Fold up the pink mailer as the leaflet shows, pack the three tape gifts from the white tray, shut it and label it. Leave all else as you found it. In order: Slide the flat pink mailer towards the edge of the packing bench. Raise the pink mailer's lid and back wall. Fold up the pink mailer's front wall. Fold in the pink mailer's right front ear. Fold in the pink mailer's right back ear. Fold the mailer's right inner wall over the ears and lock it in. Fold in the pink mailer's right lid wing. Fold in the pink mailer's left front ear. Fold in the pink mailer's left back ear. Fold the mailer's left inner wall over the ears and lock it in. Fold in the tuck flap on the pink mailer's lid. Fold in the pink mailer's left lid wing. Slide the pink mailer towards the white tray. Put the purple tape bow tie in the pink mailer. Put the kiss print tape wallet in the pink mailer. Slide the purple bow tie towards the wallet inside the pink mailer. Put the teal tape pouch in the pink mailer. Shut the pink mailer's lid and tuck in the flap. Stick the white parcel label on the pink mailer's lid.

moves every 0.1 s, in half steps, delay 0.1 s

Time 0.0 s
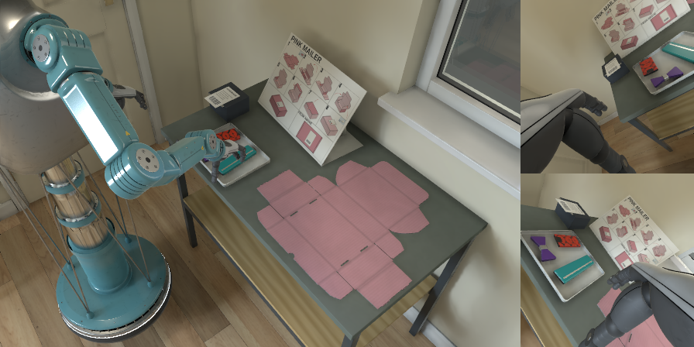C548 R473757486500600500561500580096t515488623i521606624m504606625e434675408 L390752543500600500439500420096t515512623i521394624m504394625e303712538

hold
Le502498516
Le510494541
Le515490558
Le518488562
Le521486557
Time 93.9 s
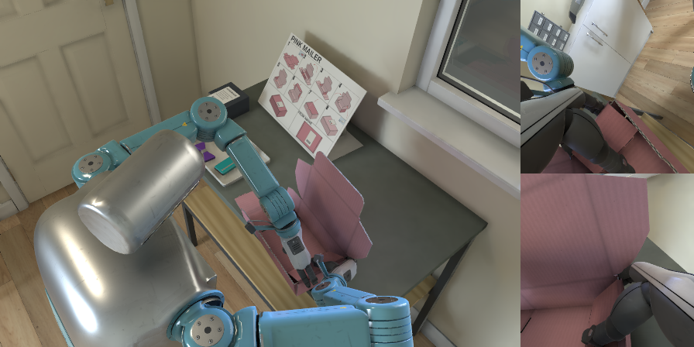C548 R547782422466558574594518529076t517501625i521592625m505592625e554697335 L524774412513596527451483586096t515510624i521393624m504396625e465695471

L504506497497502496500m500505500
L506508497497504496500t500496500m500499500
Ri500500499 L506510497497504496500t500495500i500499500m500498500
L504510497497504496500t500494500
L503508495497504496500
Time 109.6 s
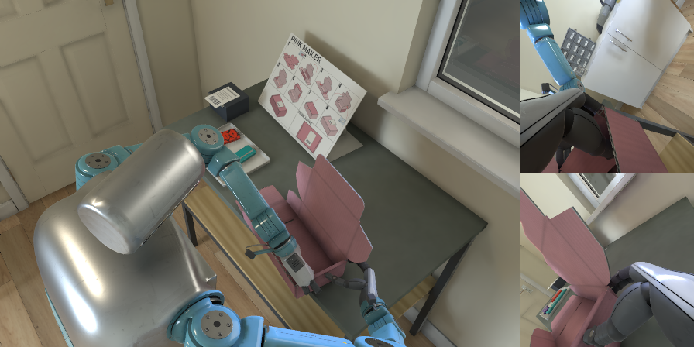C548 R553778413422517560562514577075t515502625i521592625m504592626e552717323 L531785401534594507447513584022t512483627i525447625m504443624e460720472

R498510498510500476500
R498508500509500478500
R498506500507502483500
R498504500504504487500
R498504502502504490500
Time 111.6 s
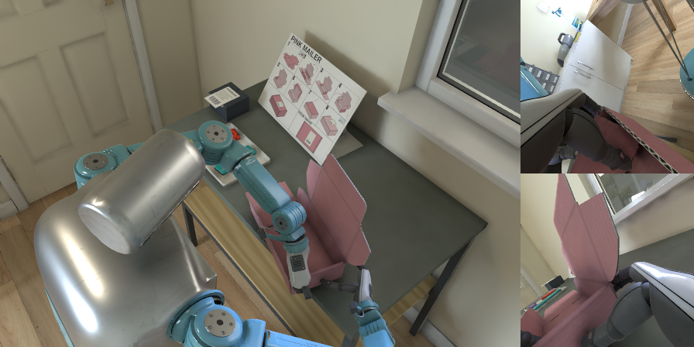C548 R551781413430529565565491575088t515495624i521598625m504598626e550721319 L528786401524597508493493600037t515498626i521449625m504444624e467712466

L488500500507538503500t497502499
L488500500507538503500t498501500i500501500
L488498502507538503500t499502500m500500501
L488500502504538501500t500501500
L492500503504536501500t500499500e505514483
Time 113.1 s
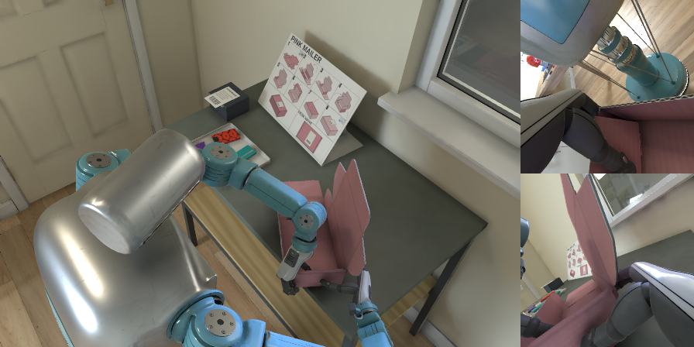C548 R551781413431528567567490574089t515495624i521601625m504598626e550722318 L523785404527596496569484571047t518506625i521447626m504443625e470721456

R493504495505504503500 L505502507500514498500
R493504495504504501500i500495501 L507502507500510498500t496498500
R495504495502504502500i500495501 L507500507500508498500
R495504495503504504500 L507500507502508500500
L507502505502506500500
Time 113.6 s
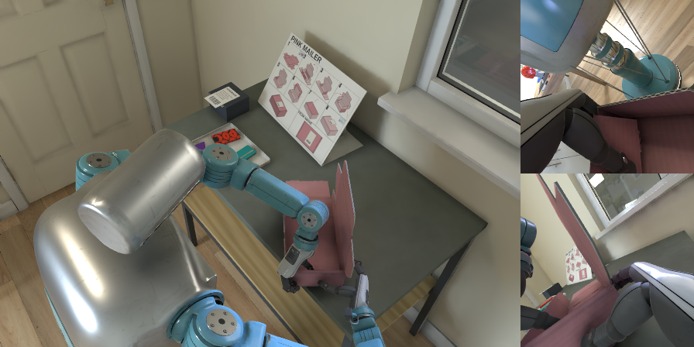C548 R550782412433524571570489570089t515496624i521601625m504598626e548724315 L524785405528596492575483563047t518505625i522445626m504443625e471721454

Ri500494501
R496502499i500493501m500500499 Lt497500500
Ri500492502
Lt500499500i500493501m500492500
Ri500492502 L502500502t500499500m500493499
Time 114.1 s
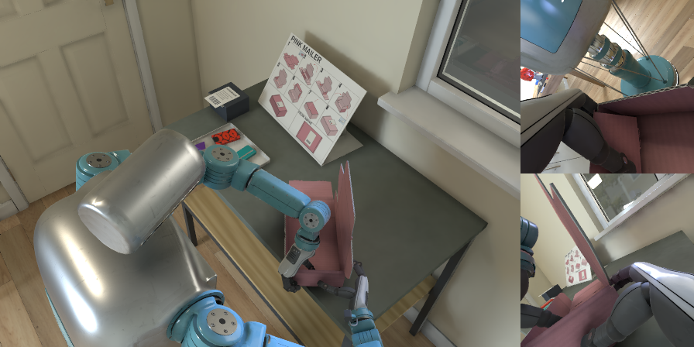C548 R550782411434522571571489569089t515496624i521601625m504598625e548725315 L525786406528596492577483562047t518506625i522445626m504442625e471721453

Ri500492501 Li499493500m500493499
Ri499494501 Li498493500m500491500
Rm500500501 Li498493500m500490501
Ri499498501 Lt499500500i500491500m500490501
Li502489501m500490501
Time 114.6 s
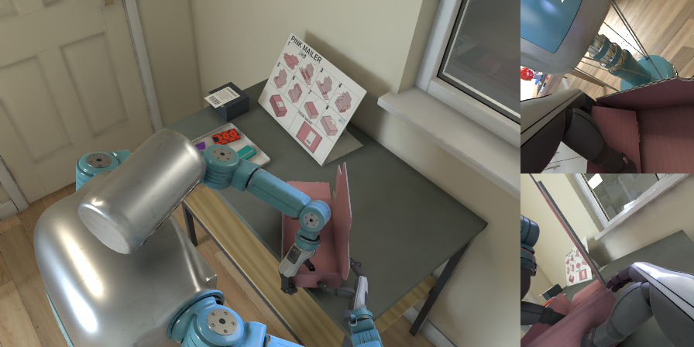C548 R549782411433523571571489570086t515496624i521594626m504599625e548725315 L525785406528596492577482562060t519505625i520433627m504428625e472721453

Ri499500500 Li502490501m500493500
Ri500501499 Li502494501
Ri500502499
hold
Ri501502500
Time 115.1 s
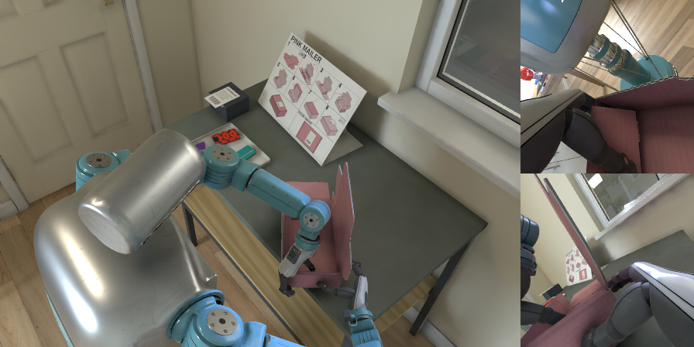C548 R549782411433523571571489570087t515495624i521595626m504598626e548725315 L525785406528596492577482562070t519506625i522422628m504420625e472721453

hold
Ri501501500
Ri500501500
Li498493498m500495500
Li498485499m500485501
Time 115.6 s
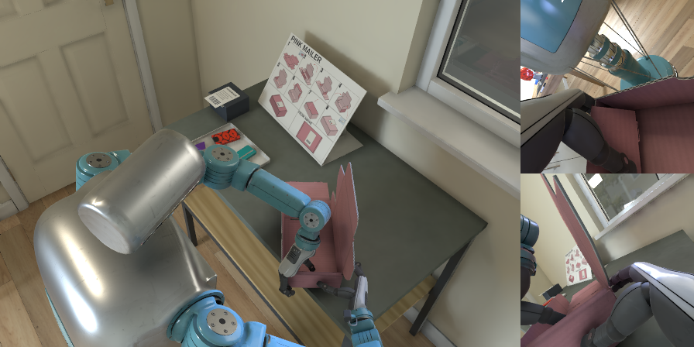C548 R549782411433523571571489570088t515495624i521599626m504598626e548725315 L525785406528596492577482562070t519506625i523422628m504420625e472721453

Li499485499m500485501
Ri500499500 Li500485498m500485500
Li501485496m500485498
Li500487496m500485498
Li500492498m500489499
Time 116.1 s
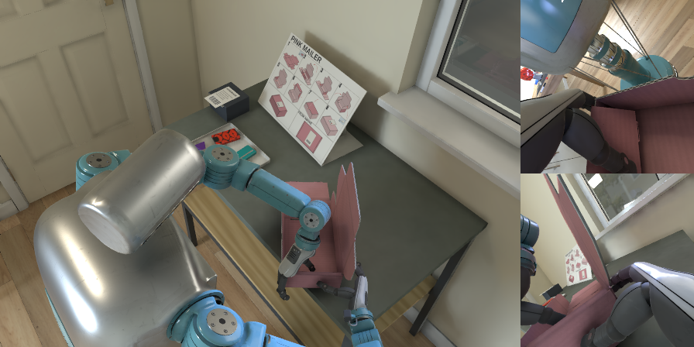C548 R549782411433523571571489570088t515495624i521599625m504598626e548725315 L525785406528596492577482562093t519506625i521399625m504397625e472721453

Lm500493499
Ri500499500 Li500499500m500496500
Li500497499
hold
Li500497499
Ri501498500 Li500498499
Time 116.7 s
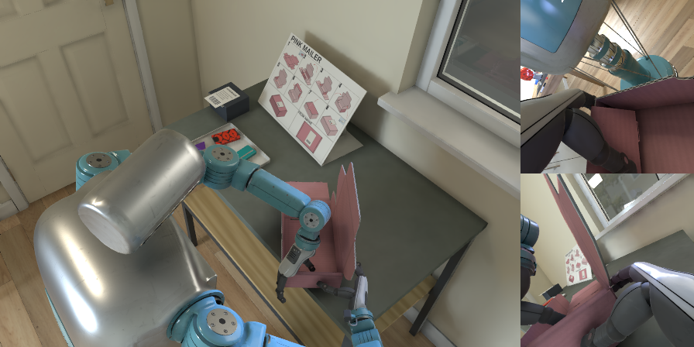C548 R549782411433523571571489570088t515495624i521599625m504598626e548725315 L525785406528596492577482562096t519506625i521391623m504387624e472721453

Li500498499
L498502502502506500500
Ri500499500 L497500505506514497500i500500501
L493500507508520497500
L491500509508526497500i501500500
Rt500501501 L494500511504530499500i500499500e503506491
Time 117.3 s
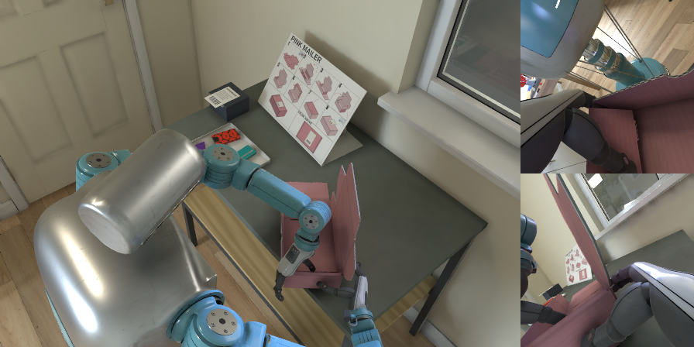C548 R549782411433523571571489570089t515495624i521598625m504598626e548725315 L524785407529595493581479554096t519506624i521389622m504387624e472720453

L496500513502530500500
Ri500500501 L496500513500530500500i500496498
L498498512498530502500i500499499
L500500510496526503500
Ri500497501 L499500508496520503500i500501500
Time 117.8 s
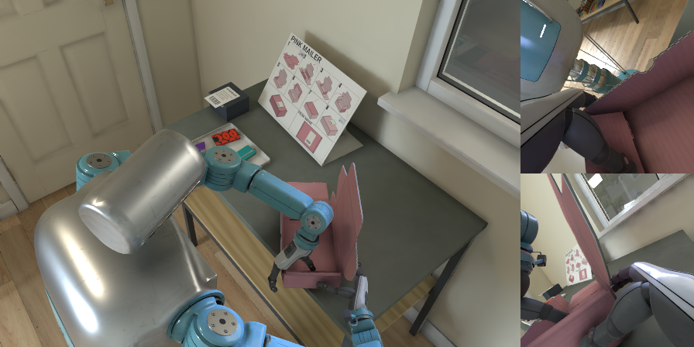C548 R549782411433523571571489570089t515494625i521598626m504598626e548725314 L523785410527595487593478530096t519506625i522388621m504387624e473720451

Rt500506501i500495501m500499500 Li500502501
Rm500498500 L500500502500504500500i500503502
Rt500506501i500496500
Li500499500
Rt500505501
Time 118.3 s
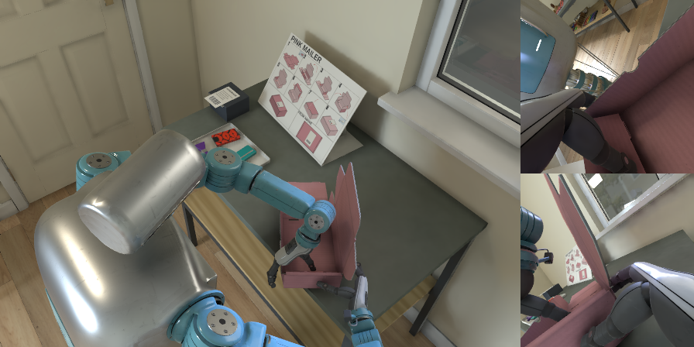C548 R549782411433523571571489570086t515496625i521596626m504597626e548725314 L523785411525595483595479521096t519505625i522390623m504387624e473720450

Li500504502
Rt500503500i500498500 Li500508503
Rt500502500i500499500 Li500510503
Rt500501500m500501500 Li500508502
Rt500501500i500500501 Li500506501
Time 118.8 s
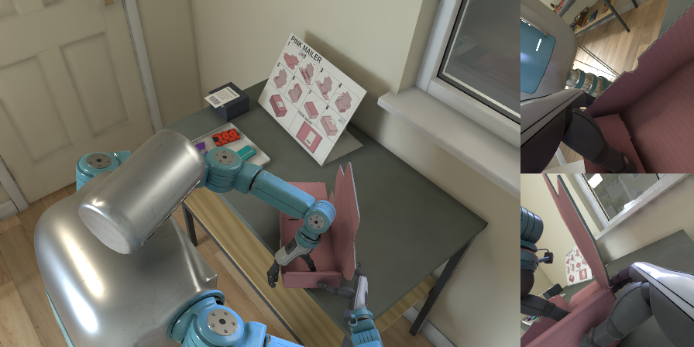C548 R549782411433523571571489570086t515496625i521596625m504597626e548725315 L523785411525595483595479522096t519505625i522398625m504387624e473720450

Ri500501500 Li500507501
Rt500501500 Li500507501
Li500507501
Rt500500501 Li500506500
hold
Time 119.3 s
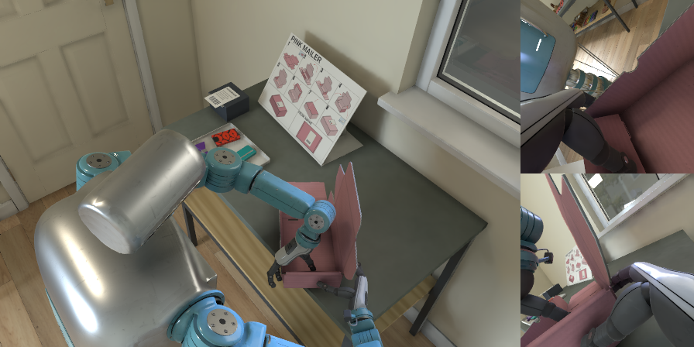C548 R549782411433523571571489570087t515495624i521597625m504597626e548725315 L523785411525595483595479522093t519505625i522409627m504387624e473720450

Li500504500
Rt501503500i500498500 Li500505499
Rt501507501i500495501m500498500 Li499506500
L502500500
R496500501t500505501 L504500499t498498500
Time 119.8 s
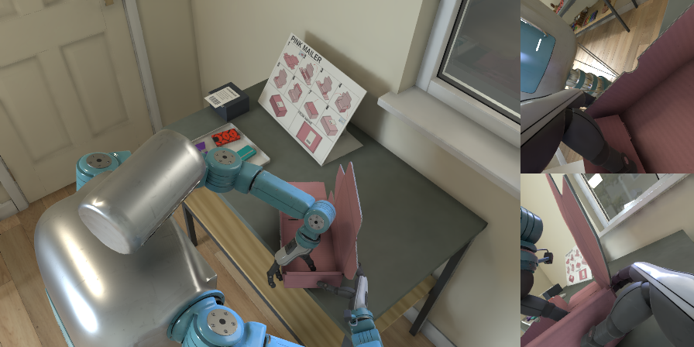C548 R549782411433523571571489570085t515497625i521597625m504597626e548725314 L523785411525595483595479522092t519506624i521413626m504387624e473720450

R494500501t500503500i500497500 L506500499500502502500
R492500501t500501500i500498500m500501500 L508500499i500504500
R492500501t501499500i500499500 L508500497498504500500
Rt501498500 L505500495498506500500
Ri500499501m500501500 L503500493498510500500
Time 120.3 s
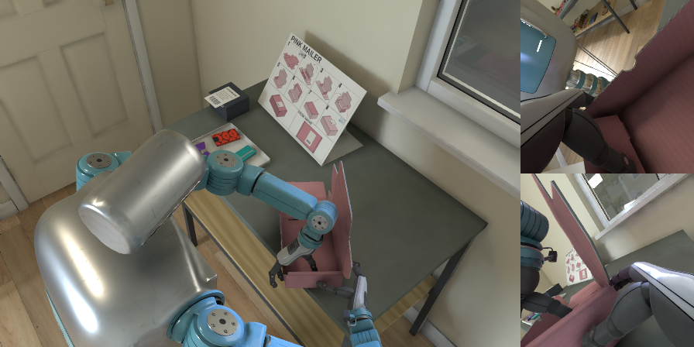C548 R548782411433523571571489570085t514497625i521597625m504596626e548725314 L524785411523596482596480520091t519505624i521412626m504387624e474720447

Rt501499500 L501500494498512500500
L501500494496512501500
Rt500501500i501496501 L501502494496512501500
Rt500505501i501494501m500499500 L501502494498512500500
Rt500506501 L501502494498512500500
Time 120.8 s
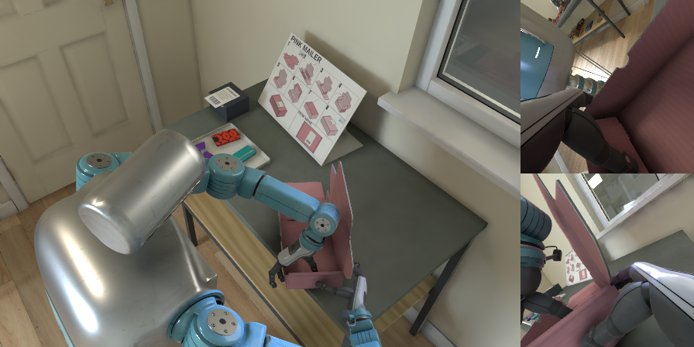C548 R548782411434523571571489570087t515496625i521598626m504597626e548725314 L524786410521595478598482512091t523505624i521413626m504387624e475720444

L503502491496512501500t493499500i500503500
Rt500504500 L503502491496514501500
Ri500496500 L501502492496514501500
R495500505t501503500 L501502492t490500500i501502500
Rt501502500i500497500
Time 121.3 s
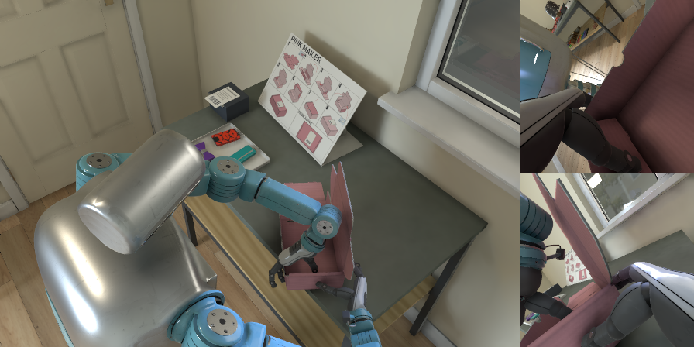C548 R549782411434523571571489569086t514496625i521598626m504596626e548725314 L524786409519595475598482505091t526506624i521413626m504387624e476720442

Rt501501501m500501500
Ri501498501
hold
Rt501501500 L499502496498500500500
Rt501503500i501497500 L500500502498490498500
R493500505t501505501i500495501m500499500 L501500504498488498500
